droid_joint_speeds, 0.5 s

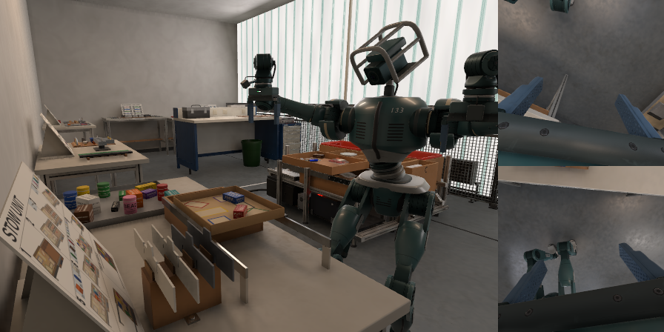R joints 121 59 -90 94 -71 115 -141, 421 -330 1091, -1 0 -100, 1 -100 0, 110. L joints 102 64 -72 106 -76 115 -134, 398 318 1039, 0 0 -100, 0 100 0, 110. Torso joints 303. Base. Camera 1355 385 1169, -75 -63 -21, -64 77 -1

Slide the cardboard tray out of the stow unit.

[0.00, 0.00, 0.00, 0.00, 0.00, 0.00, 0.00, 0.00, 0.00, 0.00, 0.00, 0.00, 0.00, 0.00, 0.00, 0.00, 0.000, 0.072, -0.036, -0.032]
